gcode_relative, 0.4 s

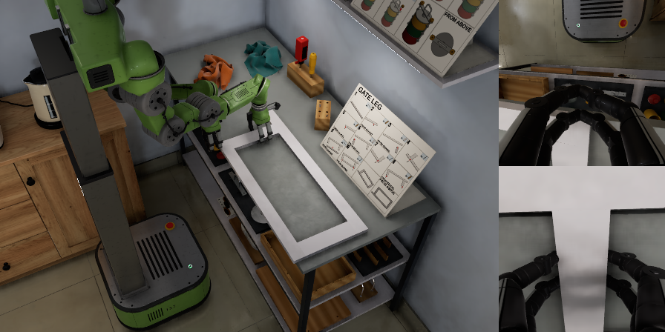R 559 -11 14, 3 0 -100, -2 -100 0, 52, tips 19 -33 146, 18 35 146, -18 35 146, -18 -33 145. L 357 10 16, -3 -20 -98, 2 98 -20, 0, tips 18 2 144, 18 -6 146, -18 -6 146, -18 3 145. Base. Camera -177 -1360 1463, 31 61 -73, 89 -46 -1

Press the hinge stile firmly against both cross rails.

T1 G91 G1 X6.7 Y-0.7 Z3.9 A0.0 B0.0 C0.0 S37.6
T2 G91 G1 X-6.7 Y1.0 Z-3.1
